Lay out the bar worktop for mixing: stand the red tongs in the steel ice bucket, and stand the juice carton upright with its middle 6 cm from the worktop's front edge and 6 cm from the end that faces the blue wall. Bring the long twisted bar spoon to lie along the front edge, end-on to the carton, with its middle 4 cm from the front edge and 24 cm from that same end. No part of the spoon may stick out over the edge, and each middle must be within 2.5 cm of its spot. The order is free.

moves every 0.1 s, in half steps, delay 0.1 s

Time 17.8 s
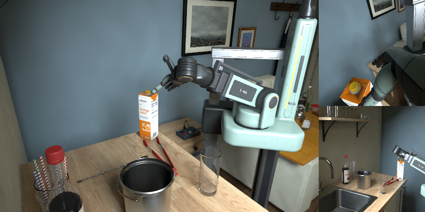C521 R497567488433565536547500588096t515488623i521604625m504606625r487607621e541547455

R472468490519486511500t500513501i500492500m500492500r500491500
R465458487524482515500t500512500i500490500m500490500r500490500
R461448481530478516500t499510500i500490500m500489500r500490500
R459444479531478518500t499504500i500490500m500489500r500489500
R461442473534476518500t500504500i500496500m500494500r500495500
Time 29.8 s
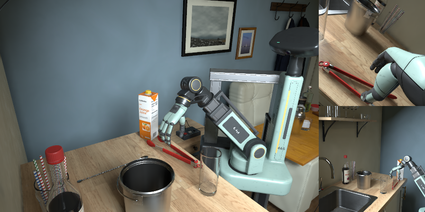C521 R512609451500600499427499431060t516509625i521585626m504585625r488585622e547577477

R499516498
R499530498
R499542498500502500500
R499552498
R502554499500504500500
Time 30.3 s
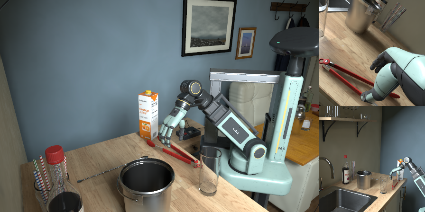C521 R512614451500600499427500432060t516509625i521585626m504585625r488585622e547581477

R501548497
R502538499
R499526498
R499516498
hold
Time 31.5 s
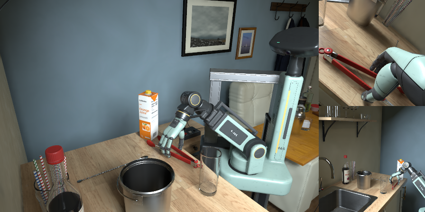C521 R512625451500600499426500433054t515511625i521582626m504581625r488581622e549591477

Rt500503500i500495500m500495500r500495500
Rt500504500i500495500m500495500r500495500
Rt500504500i500494500m500495500r500498500
Rt500505500i500494500m500495500r500501500
Rt500500499i500494500m500498500
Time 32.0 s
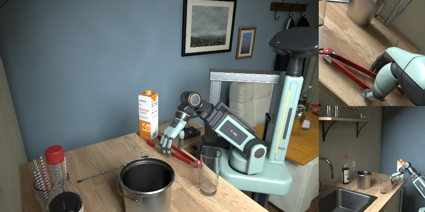C521 R512625451500600499426500433043t515516625i521574626m504573626r488575622e549591477

Ri500494500m500500499
Rt500503499i500498499m500498499
Rt501517498i500494498m500495499r500498500
Rt502530494i500488496m500492498r500497499
Rt503535490i500482495m500490497r500495499
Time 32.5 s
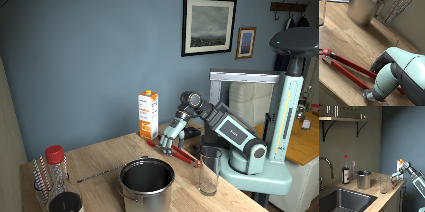C521 R512625451500600499426500433038t515517624i521569625m504571625r488576622e549591477

Rt503524492i499483495m501491497r500496499
Rt502516494i499482494m501489497r500497500
Rt502509498i499485496r500498500
R500496500t501505499i500489497m500493499
R500486500t502508498i499488497m500494499r500499500
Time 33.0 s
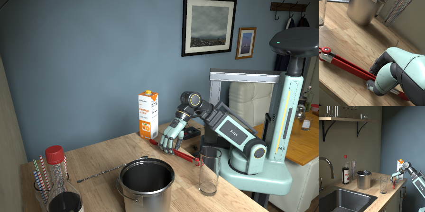C521 R512625451500600499426500433007t515537621i521558624m505561623r488571621e549591477

R500474500t502512496m500494499r500499500
R499454498t502514496
R501440497
R501442497t503518494i500487495m500494498r500498500
R501456497t503521492i500485494m500493497
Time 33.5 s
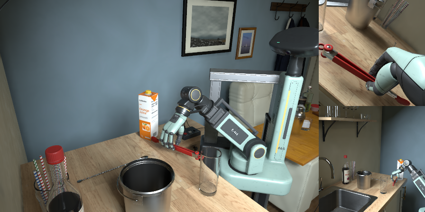C521 R512618451500600499426499433007t515535623i520556624m505558624r488569621e548585477

R499476498t503524490i500484493r500498500
Rr500497500
Rt503525489i499482492m500491496
hold
Rr500498500
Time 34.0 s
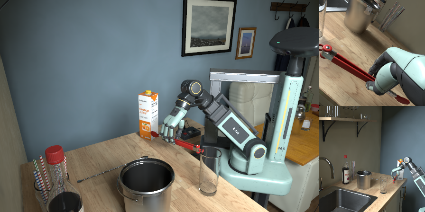C521 R512613451500600499426499433006t515535623i522556624m504558624r488566621e547580477

R501498497
R496490491497502499500
R491480479493504497500t504525489r500498500
R482464462487508494500
R475450445481510493500
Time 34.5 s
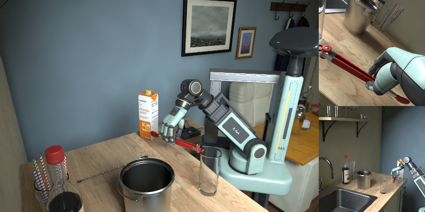C521 R511611450500600498425499434006t515535623i522556625m504557624r488563621e547579476

R468434427474514493500m501491496r500498500
R465424415470518491500
R465422408469520490500
R463422405471522488500r500498500
R464424404473522489500
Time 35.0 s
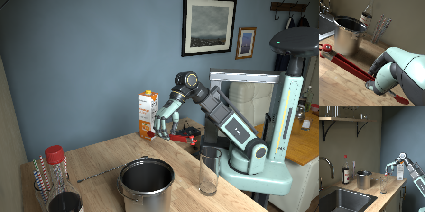C521 R505597433506597478418492444006t516535623i522556625m505557624r488561621e539568468

R466424402473522489500
R469426400473522489500m500490495r500498499
R470428397473522489500
R471430396475522488500
R471432396475522488500
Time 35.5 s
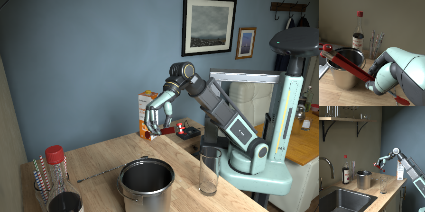C521 R497580410509590457408490461006t516535623i522556625m504557624r488559620e532556453

R473436395475522488500
R475438391475524488500
R479442389475524488500
R482444387474522486500
R484450386471522486500
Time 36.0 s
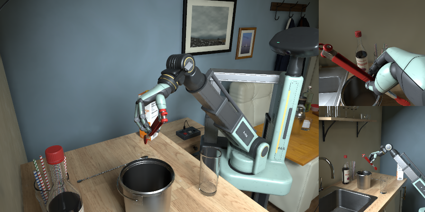C521 R491565385508579440402494480006t516535623i522556625m504557624r488558620e528546435

R488458385471520486500
R493468392472518487500
R497476406475516488500
R500484428480512492500
R501492451487508494500
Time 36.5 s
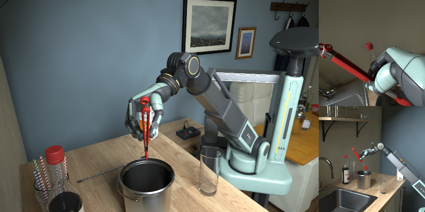C521 R488556360505564423400503496006t516535623i522556625m504557624r488558620e527542415

R501496473492504498500
R501498490496502498500
hold
hold
hold
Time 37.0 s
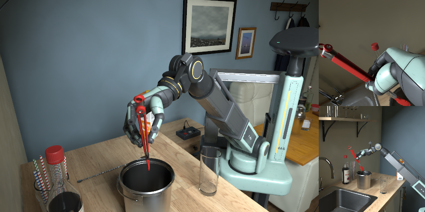C521 R488554353504558419400506499006t516535623i522556625m504557624r488558620e527543410

hold
hold
R501498502
hold
hold
Rt502525490i498482492r501498500
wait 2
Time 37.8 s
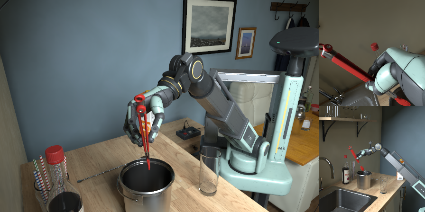C521 R488554353504558419400505499006t516535623i524555625m504556624r488558620e528542410

R499510503t503528488r500497499
R498522508498500501500
R497544514496498501500t505530487i492486493m500492496
R497562521492498503500
R498582526492498503500
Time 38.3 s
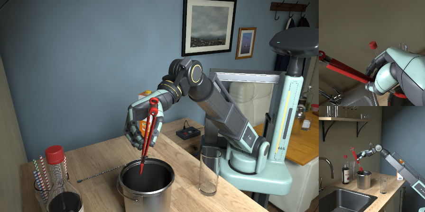C521 R488558355504558418400505499006t515532624i528551623m504556624r488559621e528546412

R498594533491500504500t506529487i492484492
R496600534489500502500
R496600534489498502500
R497590528492498503500
R498578523494500502500
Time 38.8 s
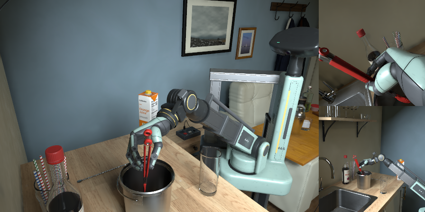C521 R487579361504551414400503497006t515533624i525553625m504556624r488558620e529569421

R500558514
R500542507
R498526504500500500500
R498516501
Rt506528488i495481490r500497499
